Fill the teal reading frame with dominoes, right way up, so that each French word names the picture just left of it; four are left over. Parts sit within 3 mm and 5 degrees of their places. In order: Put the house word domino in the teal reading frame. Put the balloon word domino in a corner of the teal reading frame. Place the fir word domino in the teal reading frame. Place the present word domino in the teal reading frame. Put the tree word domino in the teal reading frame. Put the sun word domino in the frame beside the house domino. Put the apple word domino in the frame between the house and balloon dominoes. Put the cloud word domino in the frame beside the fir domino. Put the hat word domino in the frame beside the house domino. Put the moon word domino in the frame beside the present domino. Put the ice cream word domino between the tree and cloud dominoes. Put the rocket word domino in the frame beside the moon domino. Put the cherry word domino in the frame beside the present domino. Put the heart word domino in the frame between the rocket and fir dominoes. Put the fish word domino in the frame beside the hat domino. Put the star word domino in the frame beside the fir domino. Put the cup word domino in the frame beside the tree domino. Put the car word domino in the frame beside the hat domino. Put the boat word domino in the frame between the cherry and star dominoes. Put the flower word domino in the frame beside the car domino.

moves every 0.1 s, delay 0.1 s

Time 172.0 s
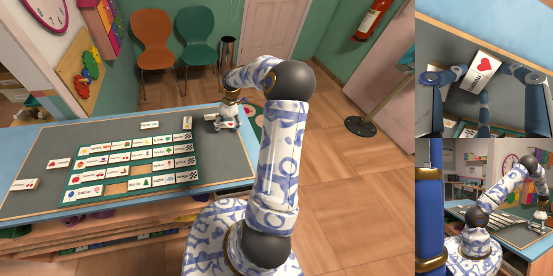C552 R524661394500600500506500400057t500464647i531519647m469519647e541557327

Rt500503499i498498499m502498499
Rt500507497i495495497m505495497
Rt500511495i491491495m510491495
Rt500512496i489491496m512491496
Rm509492496
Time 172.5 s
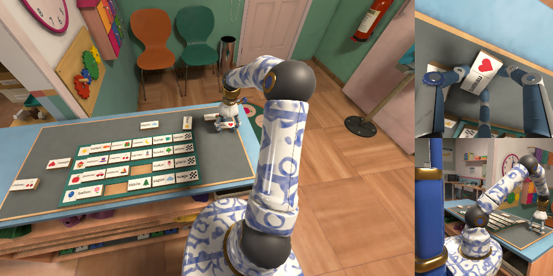C552 R524661394500600500506500400051t500464647i527518645m474518645e541557327

R500498500i493493497m506492497
R500494500i497493498m503492498
R500489500i496493498m504493498
R500485499
R495482496
